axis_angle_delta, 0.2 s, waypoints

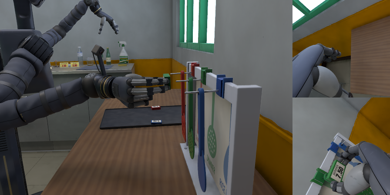R 339 -723 276, 89 -44 4, -45 -90 0, 42, tips 15 18 124, 23 75 125, 7 75 125, -10 42 56, -22 41 51. L 527 308 438, 0 0 -100, -100 0 0, 96, tips 15 12 123, 21 -106 124, 4 -106 125, -13 -107 122, -28 -104 102. Base. Camera 59 -1209 377, 42 87 -24, 90 -44 -3

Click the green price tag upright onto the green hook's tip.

right position: 1.2 -0.3 0.0; gripper: 2.8; thumb: 0.3 3.0 -0.7; index: -0.1 -1.6 -0.3; middle: 0.0 -1.4 -0.4; ring: 0.0 -0.1 0.1; little: 0.0 0.0 0.0
left position: -0.1 0.0 0.1
base: 0.0 0.0 0.0
